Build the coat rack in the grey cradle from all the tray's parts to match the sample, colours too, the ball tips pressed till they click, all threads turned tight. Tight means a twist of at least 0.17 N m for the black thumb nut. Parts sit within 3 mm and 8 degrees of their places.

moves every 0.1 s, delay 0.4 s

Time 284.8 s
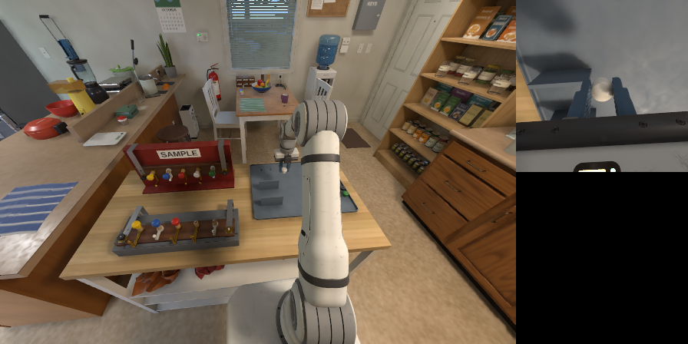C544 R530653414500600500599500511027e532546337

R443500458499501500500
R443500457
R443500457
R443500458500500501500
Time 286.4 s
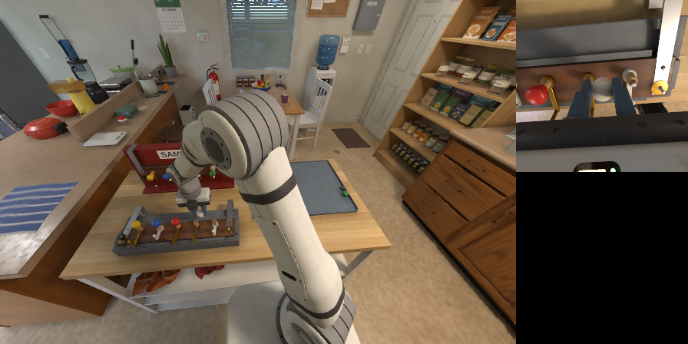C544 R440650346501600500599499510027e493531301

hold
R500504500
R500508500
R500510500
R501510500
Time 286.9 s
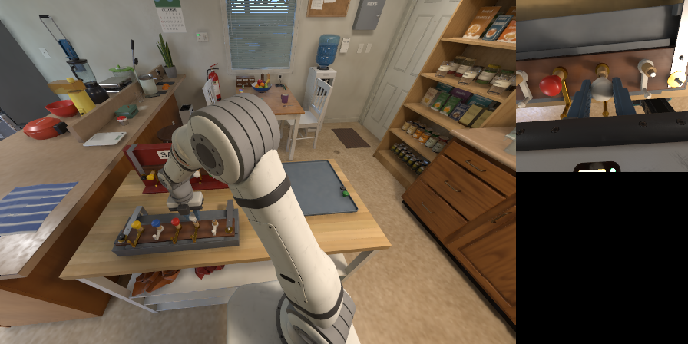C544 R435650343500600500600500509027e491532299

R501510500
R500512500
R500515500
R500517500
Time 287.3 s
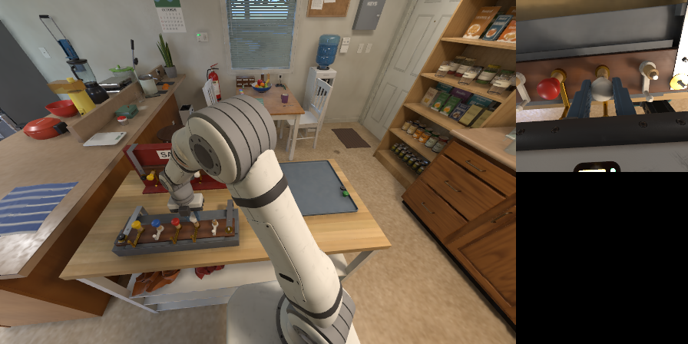C544 R435653343500600500600500509027e489533300

R500516500
R500513500
R500508500
R500502500
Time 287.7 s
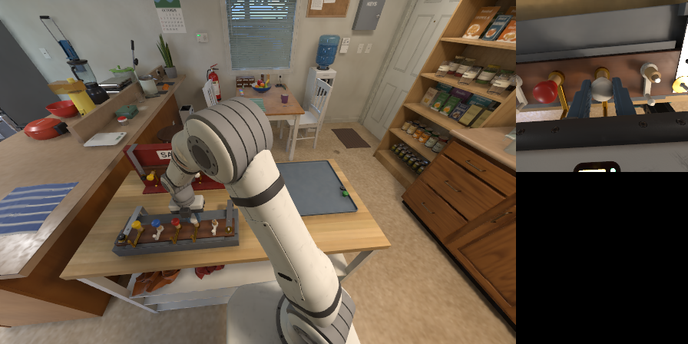C544 R435655344500600500600500509027e488534301

R500499500
R500497500
hold
hold
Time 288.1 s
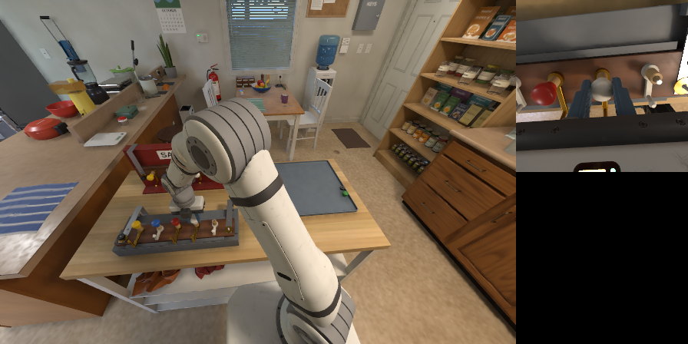C544 R435656344500600500600500509027e487534302

R500497500500500500512
hold
hold
hold
R500498500
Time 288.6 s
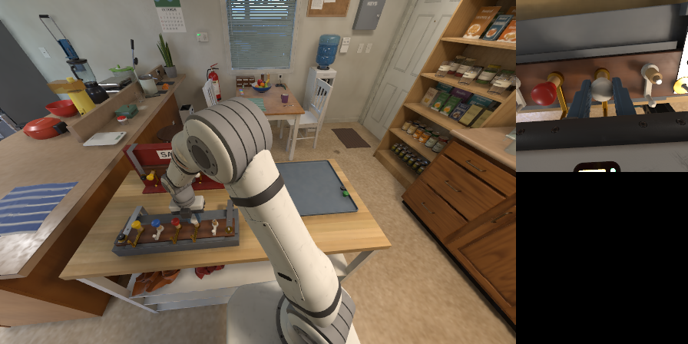C544 R436656343500600500600500509027e488533301

R500494500
R500488500
R501483500
R506482501500499500500
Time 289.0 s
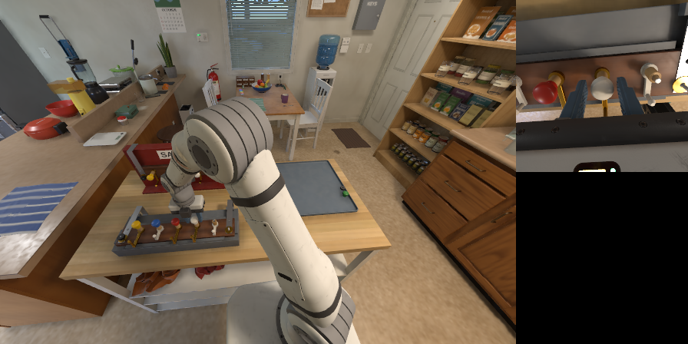C544 R435655343500600500600500509039e488533301

R514487503500497500500
R528493508500493500500
R543498513500490500500
R556499517500487500500
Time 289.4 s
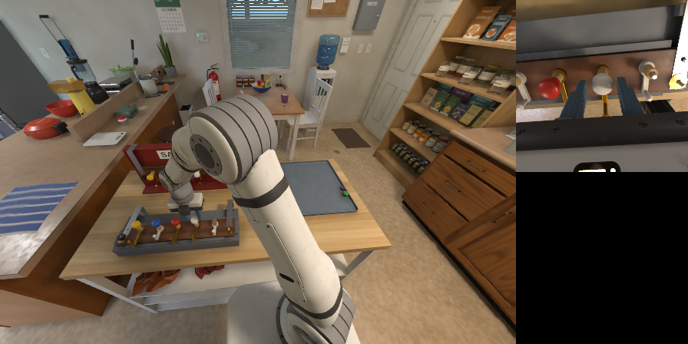C544 R436651343500600500600500509039e490532299

R563500519500486499500
R566500520500485499500
R566500520500484499500
R567500520500484499500
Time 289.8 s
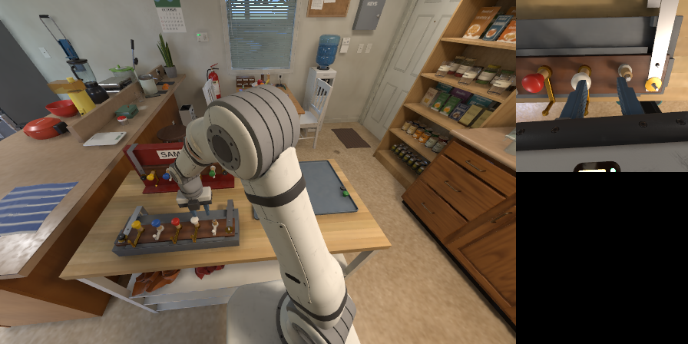C544 R446647346500600500598500518039e498528298

R567500520500485499500
R567500520500485500500
R566499521500484500500
R567500521501484499500
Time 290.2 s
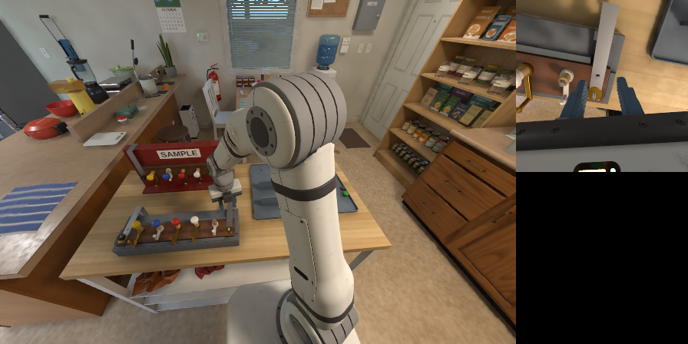C544 R472647354500600499592500538039e510525298

R567500521501485499500
R567500520500485499500
R567500521500484499500
R567500521500484499500
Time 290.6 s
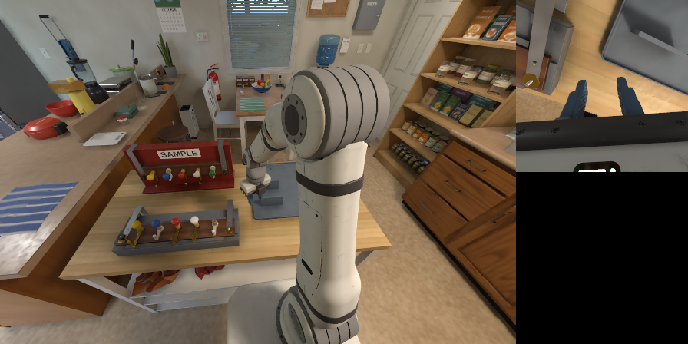C544 R500647362499600499582501558039e520523300

R567500521501484499500
R567500521501485499500
R568501521500485499500
R568504521500484499500
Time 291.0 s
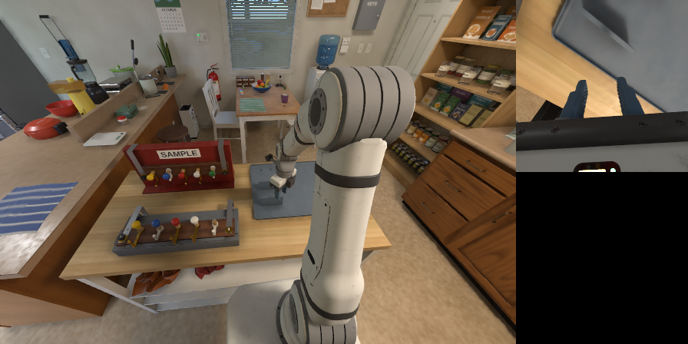C544 R527647370499600499567501574039e530524304

R568510521500484499500
R566517521500485499500
R565525520500485499500
R564531520501485499500
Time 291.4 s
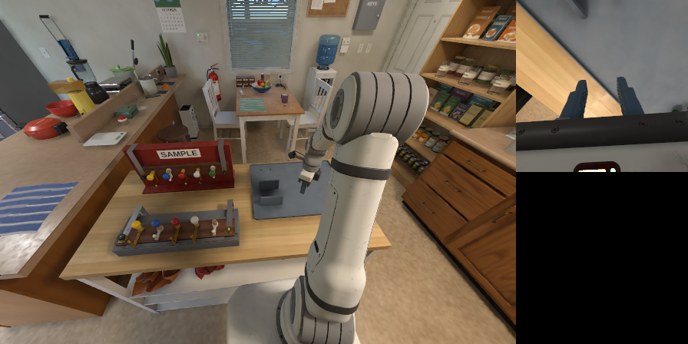C544 R551647377499600499551501586039e540527310

R562536520501486499500
R559535519500486499500
R556532518500487499500
R547524515501489499500
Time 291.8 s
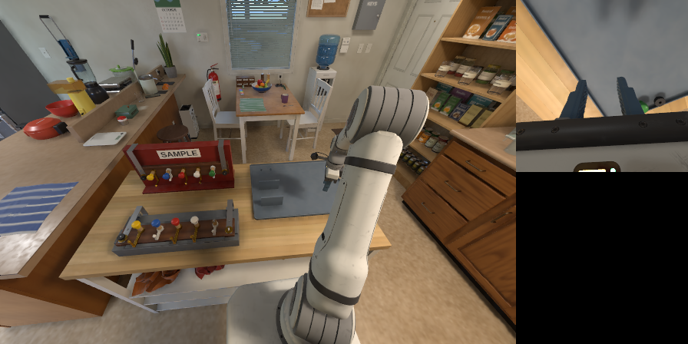C544 R581653386499600499529502596039e554536321

R533516510501493499500
R518509506501496499500
R507504503
hold
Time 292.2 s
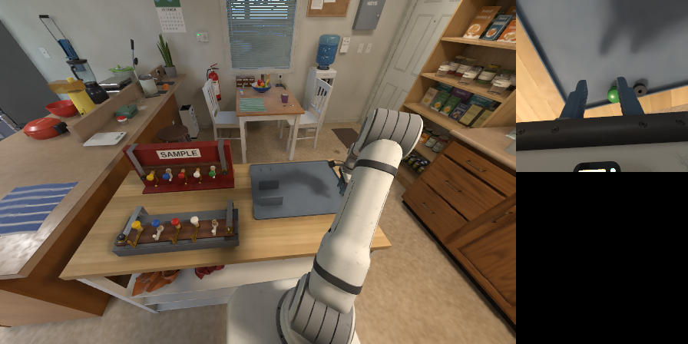C544 R605667394499600499509501600039e569551332

R500500500500500500500
hold
hold
R500499500500505500506
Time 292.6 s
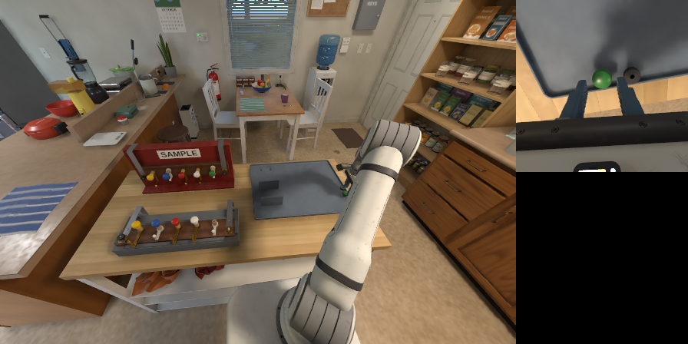C544 R615672397500600500502500600039e575557334

R500498500500512500500
R500498500500523500500
R500498500500533500500
R500499500500542500500
R500499500500546500500
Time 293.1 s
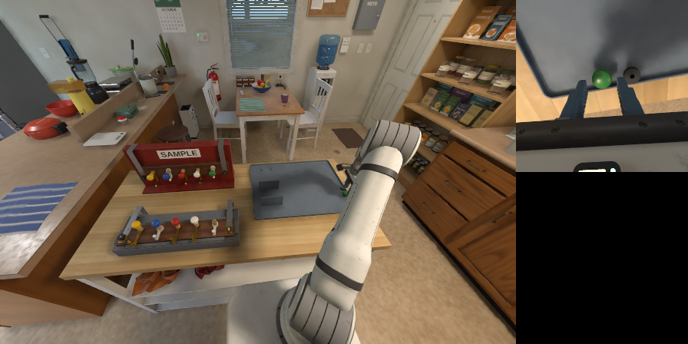C544 R615672397500600499504501600039e575557335

R500500500500548500500
R500500500500548500500
R500501500500545500500
R500502500500540500500
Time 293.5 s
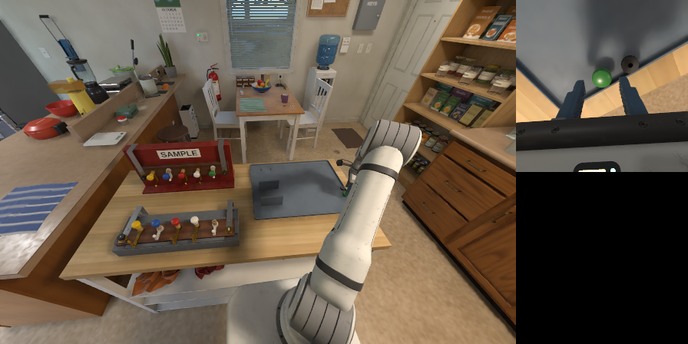C544 R615671397500600500546501589045e575557334

R500502500500529500500
R500502500500518500500
R500507500500509500500
R500514500
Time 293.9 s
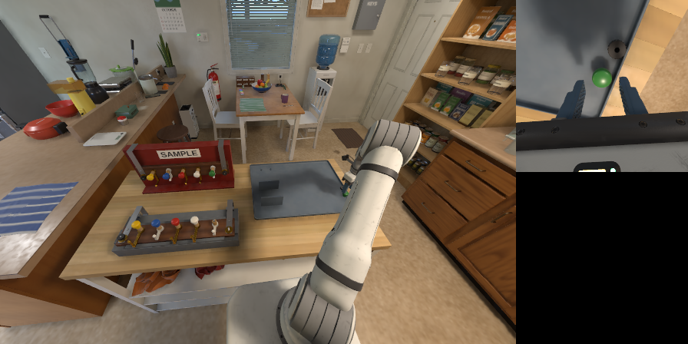C544 R615671397500600500591500541045e575557334

R500516500
R500514500
R500508500
hold
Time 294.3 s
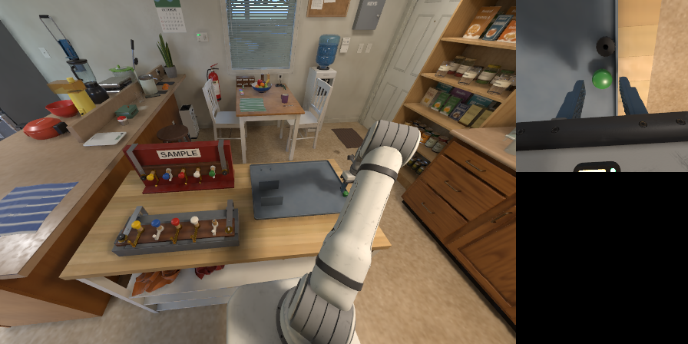C544 R615673397500600499599500511045e575558335

hold
hold
hold
R500500500500500500460
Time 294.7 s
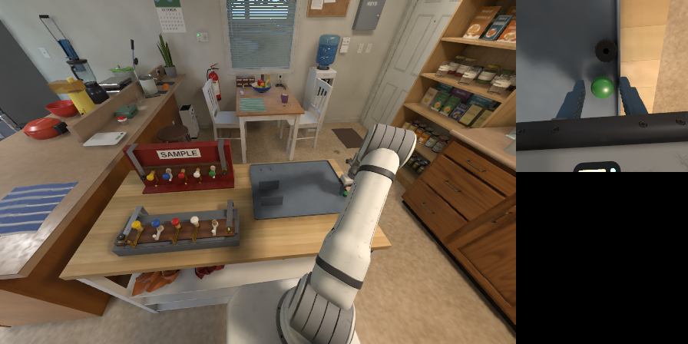C544 R615679397500600499599500511045e576561337

R500500500500500500460
R500500500500500500460
R500500499500500500463
hold
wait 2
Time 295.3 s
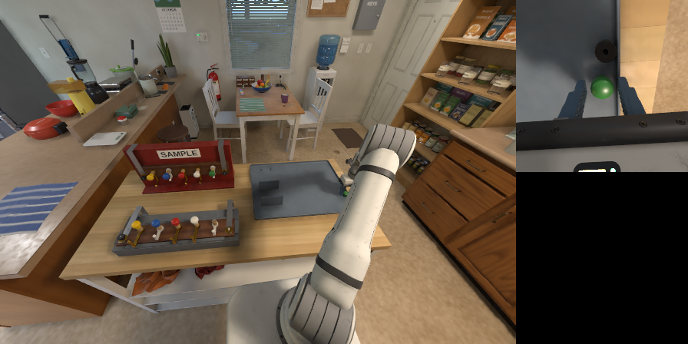C544 R615679397500600499599500511037e576561337

hold
R500494500
R500488500
R496476499
R490466497
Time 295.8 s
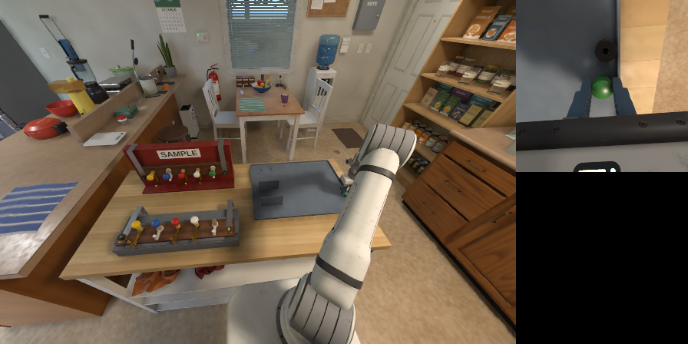C544 R615679397500600499599500511027e576561337

R476456492
R463453487
R449456483
R442464481
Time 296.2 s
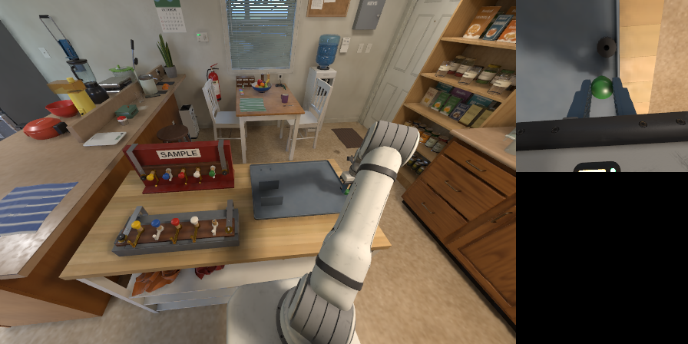C544 R614672397500600500599500511027e575558335

R437475480
R435485479
R434494478
R433498478
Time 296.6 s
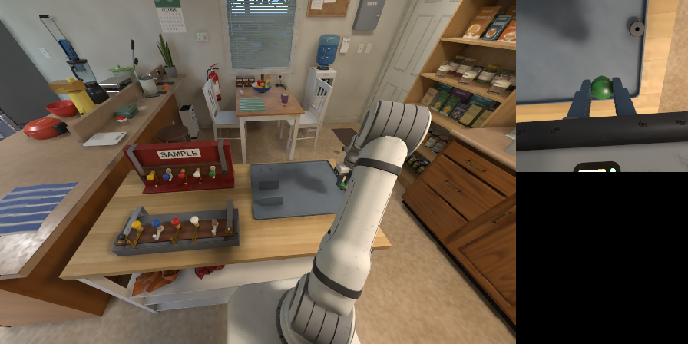C544 R600656392500600500599500511027e564543326

R433500478
R433500478
R434501478500501501500
R434500479
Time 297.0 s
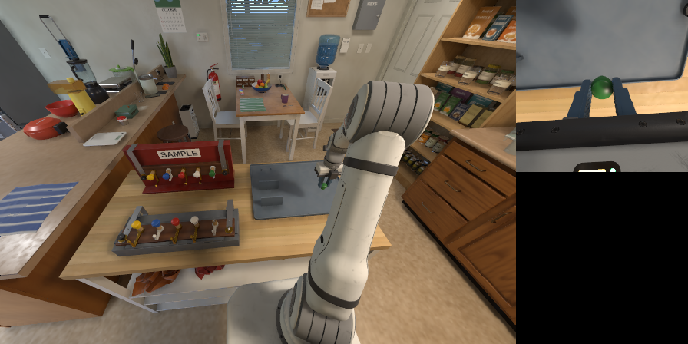C544 R574648384501600500599499511027e549532316

R433500479
R433500479
R433501478
R433501478
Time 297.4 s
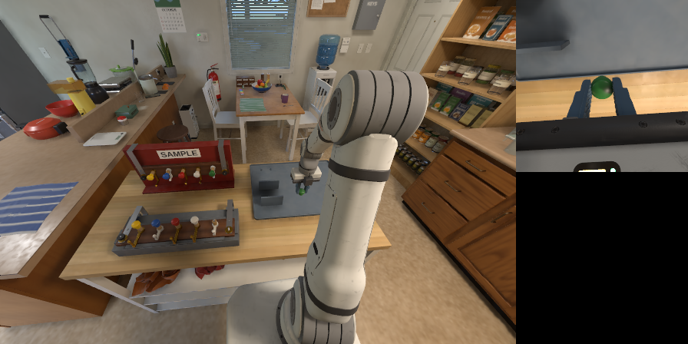C544 R547648375501600500599499511027e537526308

R433500479
R433500479
R433500479
R432501479
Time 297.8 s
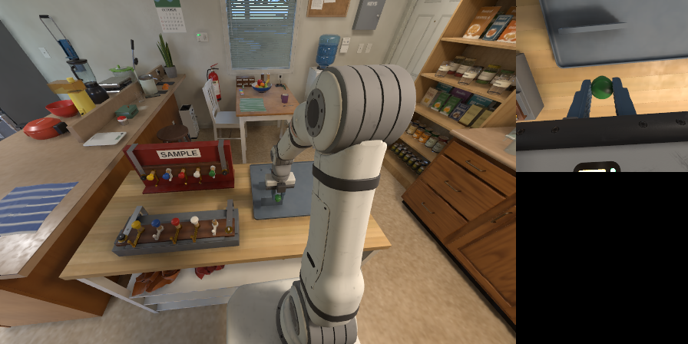C544 R517648365501600500599499510027e527523301

R432501479499501501500
R433501479
R438501480
R444502482
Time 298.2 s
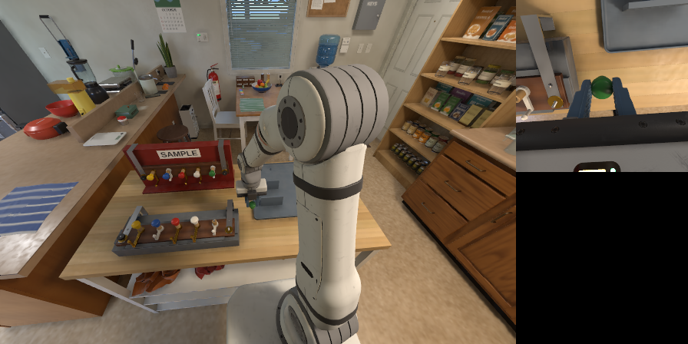C544 R493648357501600500599499510027e518523298

R459502487
R473502492
R488501497
R496500499500500500500
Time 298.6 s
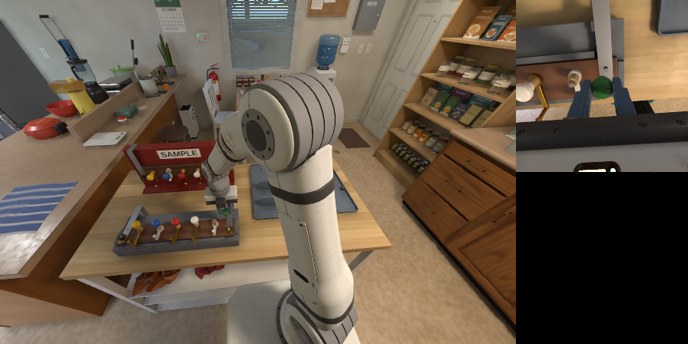C544 R464648348501600499600499509027e507525297

hold
R500500500
R500501500
R500504500
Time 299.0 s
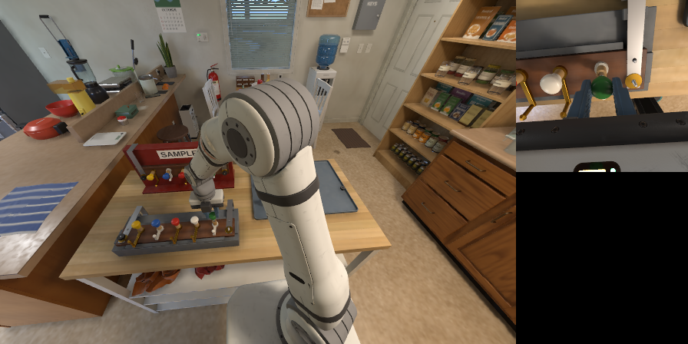C544 R454649345501600499600499509027e501527297

R500507500
R500509500
R500510500
R500510500
R500511500
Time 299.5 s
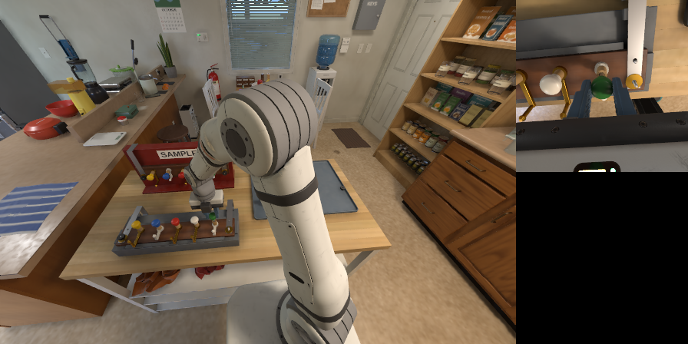C544 R454650345501600499600499509027e501527297

R500513500
R500514500
R500512500
hold
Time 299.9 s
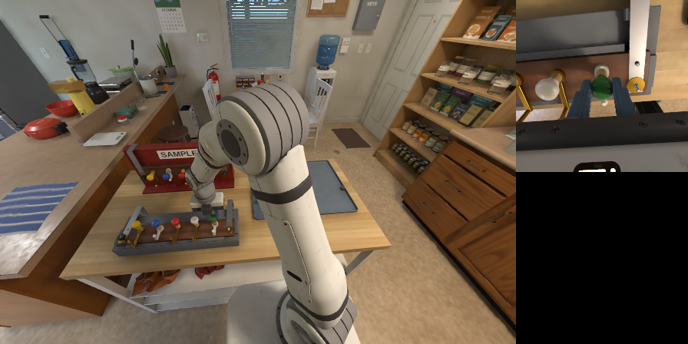C544 R454653345501600500600499509027e499528299

R500506500
R500502500
R500500500
R500498500
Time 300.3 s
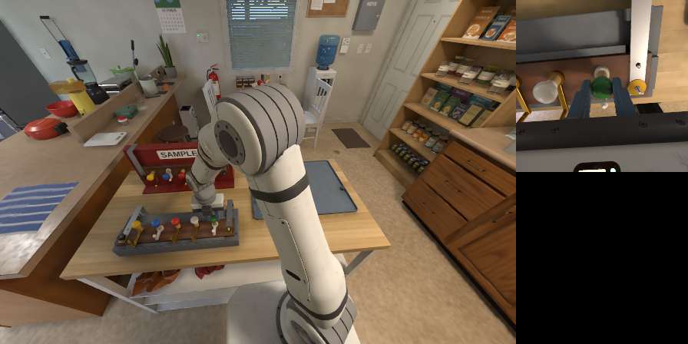C544 R454655345500600500600500509027e498529300

hold
hold
R500498500500500500513
hold
hold
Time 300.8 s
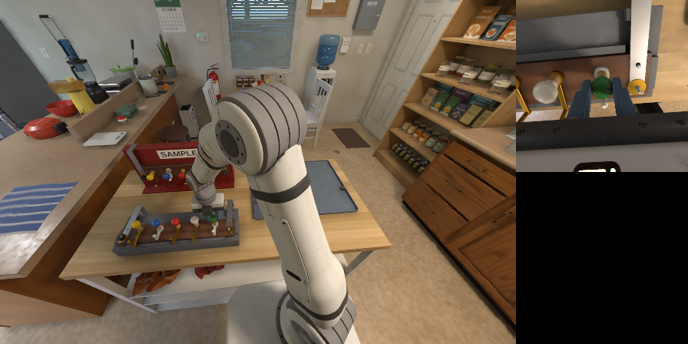C544 R454655345501600499600499509027e499528299

hold
R500499500
R500496500
R500492500
R500487499
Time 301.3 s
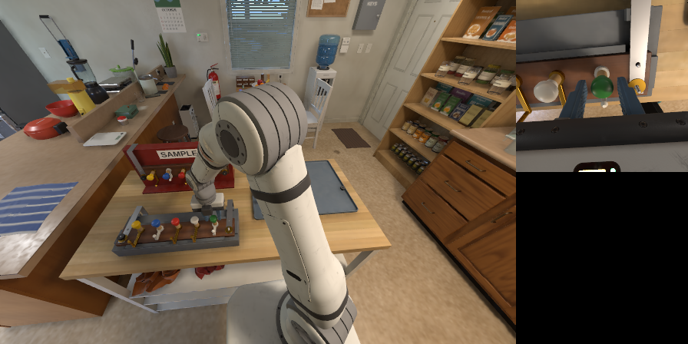C544 R454654345501600499600499509040e499528299

R502484500
R509486503500497500500
R520492508500494500500
R535497514500490500500
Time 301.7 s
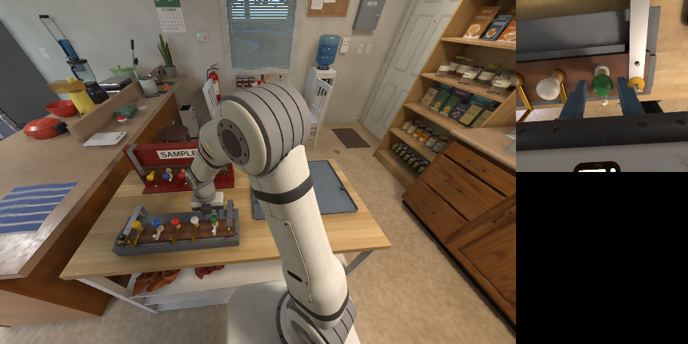C544 R454652345501600499600499509040e499528299

R549499519500487500500
R559499523500484500500
R563500525500482500500
R564500526500482499500
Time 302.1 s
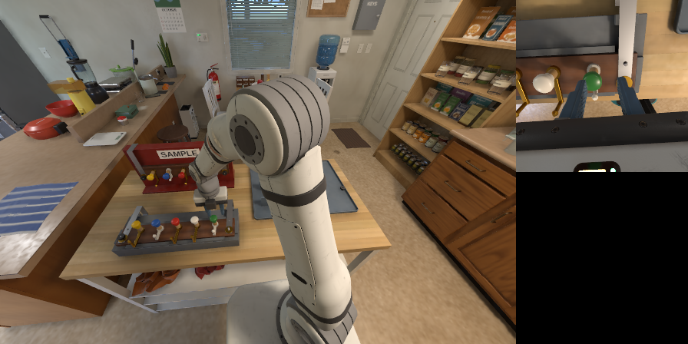C544 R460647347501600499599499515040e504526296

R565500526501482499500
R565500525501482499500
R565500525500481499500
R565500526500481499500
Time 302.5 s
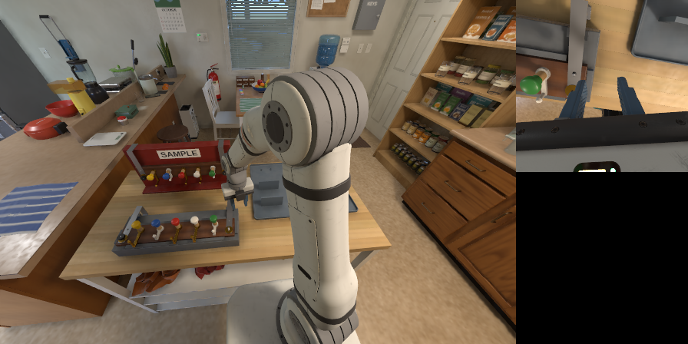C544 R483647356500600499593501538040e513524298

R565501527500482499500
R565500527500482499500
R565500526500481499500
R565500526501481500500
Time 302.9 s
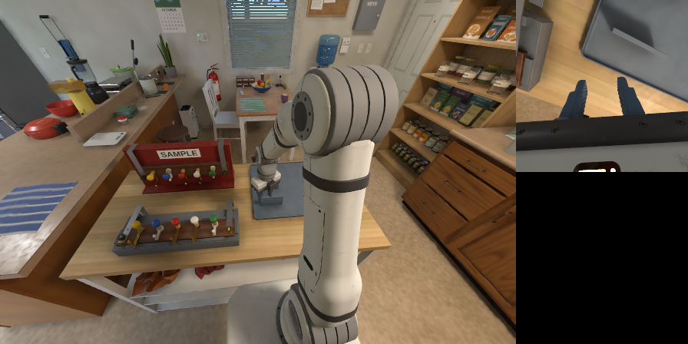C544 R510647366500600499580501560040e523523301

R565500526501482500500
R565502526500482499500
R565505526500482499500
R565512527500482499500
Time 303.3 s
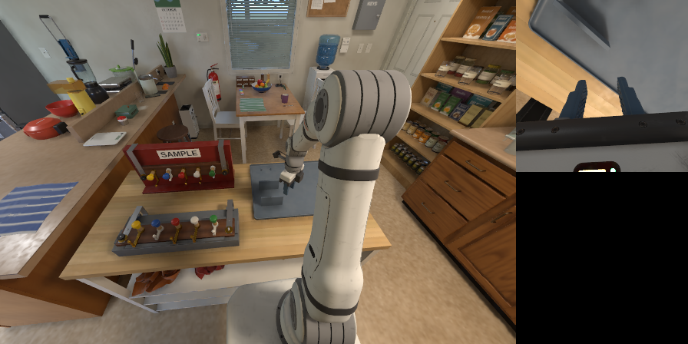C544 R536647377500600499561501579040e532526308

R565519526501482499500
R563527526500482499500
R561533525500483499500
R559537524500483499500
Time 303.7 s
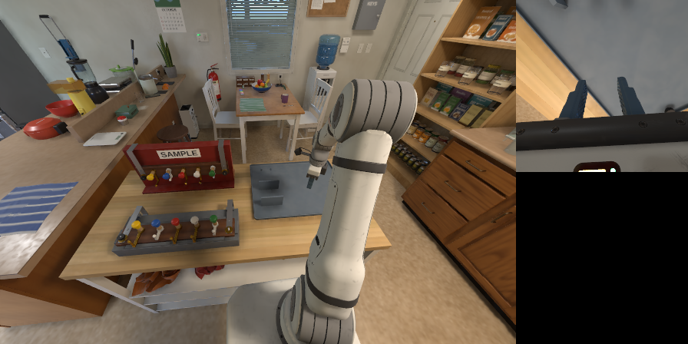C544 R563648387499600499539501592040e543531316

R558537524501483499500
R556534523501484500500
R551529521501486500500
R538521516501489499500
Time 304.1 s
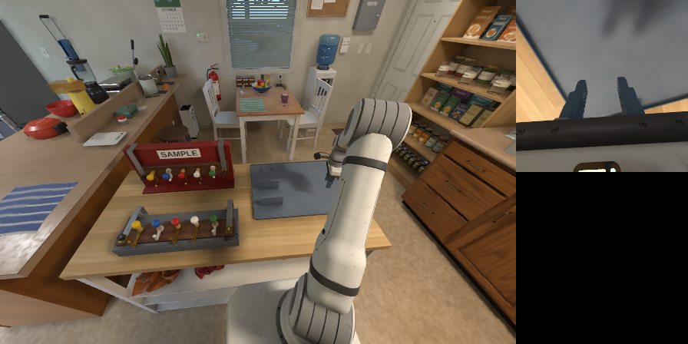C544 R588660397499600499515502599040e557543329

R524512510500493499500
R511505505
R504502502
hold
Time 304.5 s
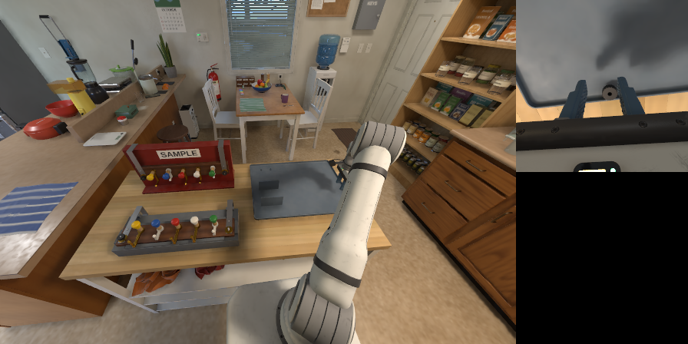C544 R610673406499600499493501600040e571560339

hold
R499506500
R499512500
R499515500
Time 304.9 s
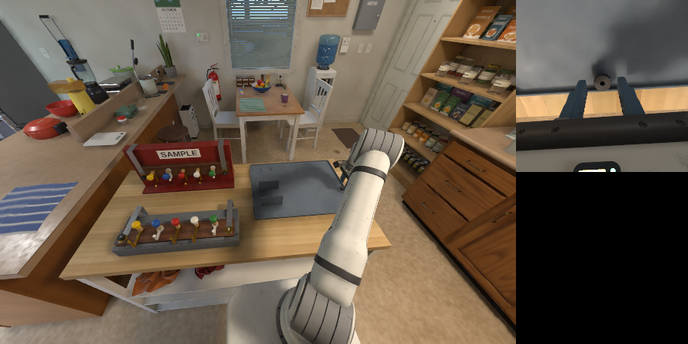C544 R615675408499600499489501599040e575566341

R500512500
R500507500
hold
hold
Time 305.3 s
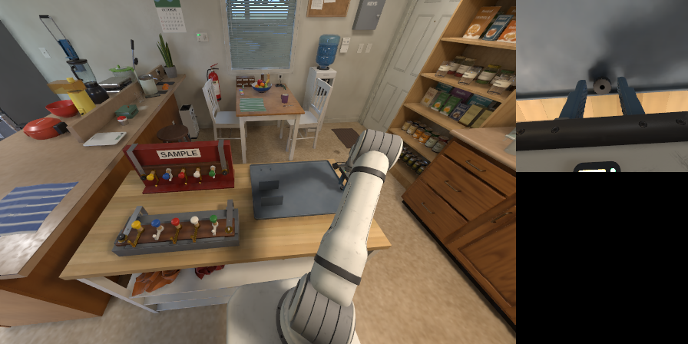C544 R614678408500600499489501599040e575567342

hold
R500500500500500500495
hold
R500499500500500500495
R500499500501500500495
hold
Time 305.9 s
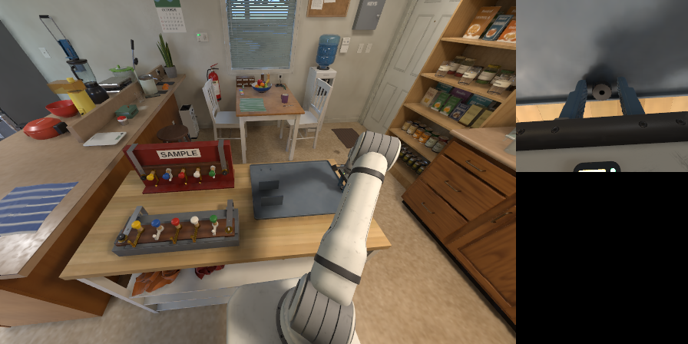C544 R614680408500600499489501599040e576569343

R500500499500500500495
hold
R500500500500500500495
hold
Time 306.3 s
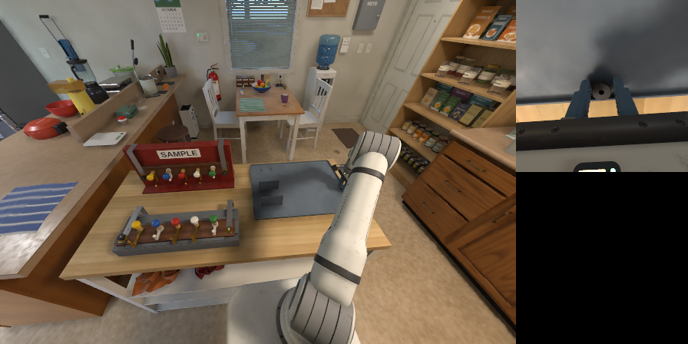C544 R614680408500600500489500599030e576569343

R500500500500500500495
R500500500500500500504
hold
hold
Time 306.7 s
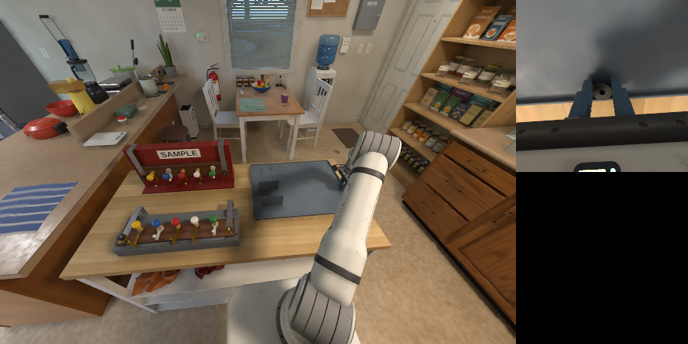C544 R614680408500600499489501599024e576569343

R500494500
R499487499500499500500
R496475497500498500500
R489465494500496500500
R475456488500491500500
R460455481500485500500
R448462474499480500500
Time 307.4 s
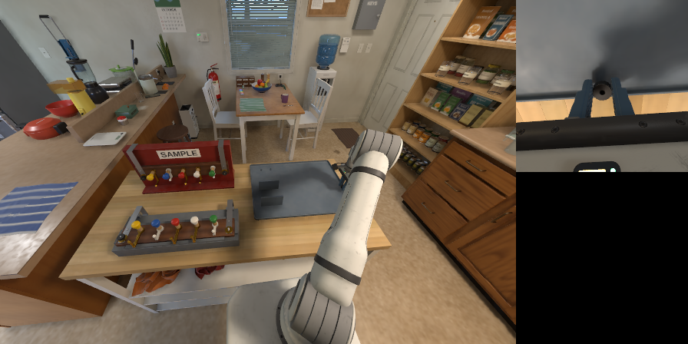C544 R614677408500600499488501599024e575567342

R440474470499478500500
R436486469499476501500
R435494468500475501500
R436499468500476501500
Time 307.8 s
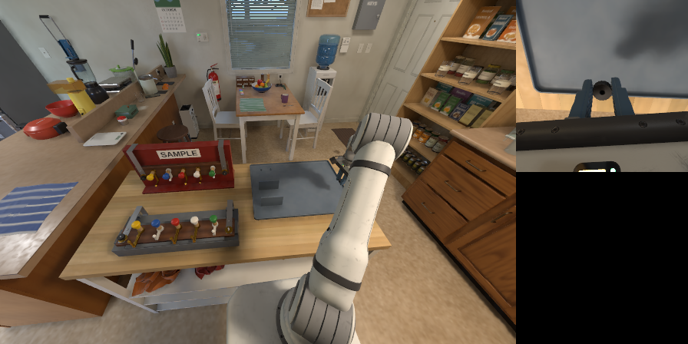C544 R605662403500600500476500597024e568553335

R436500468500476500500
R436500469499476500500
R435500468499476500500
R436500468500476501500
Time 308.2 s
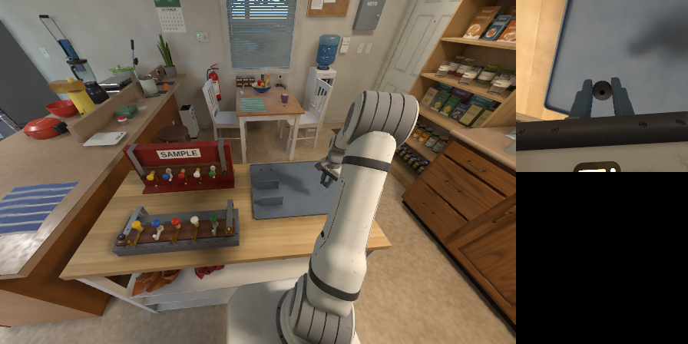C544 R576655389500600500442500582024e553538324

R436500468500475501500
R436500468499475501500
R435500469499476501500
R435500469500476501500
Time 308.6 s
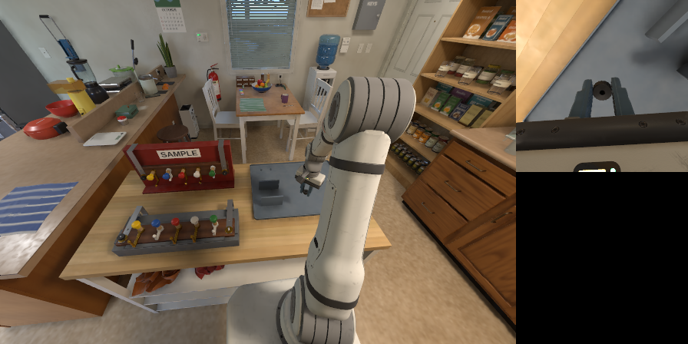C544 R550655376501600499418501558024e540530314

R435500469500476501500
R436500469500476501500
R435500469499475501500
R435500469499475501500
